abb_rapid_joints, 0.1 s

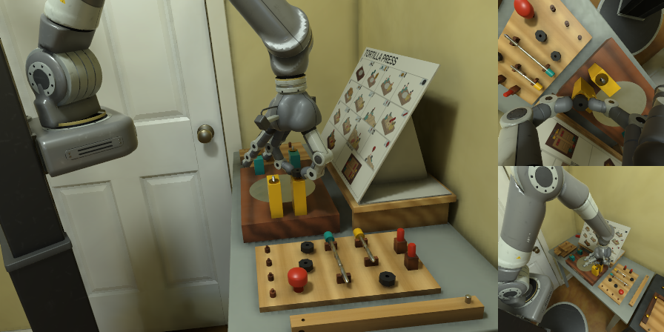R joints 56 29 11 115 -20 43 -148, 389 -356 139, 0 0 -100, -12 99 0, 24, tips 0 -26 158, 30 124 157, 0 21 160, -30 122 160. Torso joints 860. Base. Camera -100 -926 461, 51 78 -36, 81 -58 -11
MoveAbsJ [56.4,28.7,10.7,115.1,-19.5,42.9,-148.4], vmax, fine, tool0;
g_MoveTo 23.9;
Set_thumb [0.0,-25.8,157.8];
Set_index [30.3,124.4,157.1];
Set_middle [0.0,21.4,160.2];
Set_ring [-30.3,121.7,159.7];
Set_torso [860.2];
Set_base [0.0,0.0,0.0];

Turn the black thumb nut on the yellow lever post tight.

MoveAbsJ [50.7,28.4,4.2,115.0,-14.2,42.6,-124.6], vmax, fine, tool0;
g_MoveTo 7.6;
Set_thumb [0.0,-22.8,155.8];
Set_index [30.3,117.4,163.1];
Set_middle [0.0,14.4,156.2];
Set_ring [-30.3,116.7,163.7];
